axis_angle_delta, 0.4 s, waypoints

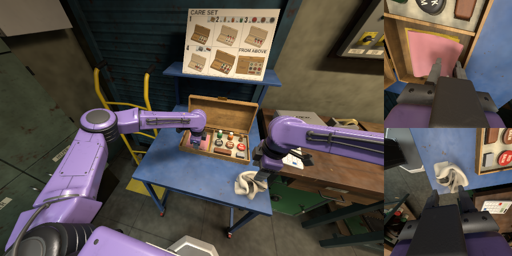R 422 -150 967, 0 0 -100, 100 2 0, 50. L 568 116 857, 15 0 -99, -99 -1 -15, 33. Base. Camera 129 22 1412, 69 20 -69, 27 -96 0

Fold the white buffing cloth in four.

right position: 0.0 0.0 0.0
left position: 0.0 0.1 1.7; gripper: 3.6
base: 0.0 0.0 0.0
